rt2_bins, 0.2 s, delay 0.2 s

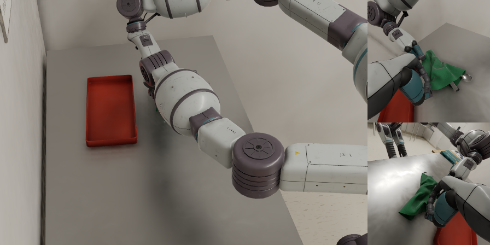R 731 -559 31, 0 3 -100, -27 96 3, 0, tips 25 50 132, 29 66 135, 9 56 79. L 727 -418 30, 0 -3 -100, -8 100 -3, 0, tips 24 -49 133, 28 -67 135, 9 -56 78. Base. Camera 873 1093 1135, -11 -78 -61, -99 15 -1

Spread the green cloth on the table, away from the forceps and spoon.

0 114 124 142 127 129 105 255 128 128 128 128 128 128 128 128 128 114 128 142 128 128 129 255 128 128 128 128 128 128 128 128 128 128 128 128
